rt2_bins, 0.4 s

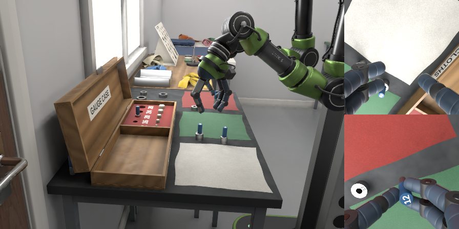R 378 -143 85, 0 0 -100, -94 34 0, 3, tips 0 -9 144, 12 11 146, -12 9 146. L 429 259 164, 0 0 -100, 87 50 0, 39, tips 0 29 146, 12 -28 147, -12 -28 147. Base. Camera 497 1101 464, 5 -93 -36, -100 -6 3

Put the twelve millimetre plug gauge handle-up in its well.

0 153 148 145 129 129 132 255 128 128 128 128 128 128 128 128 128 128 128 128 128 128 128 175 128 128 128 128 128 128 128 128 128 128 128 128
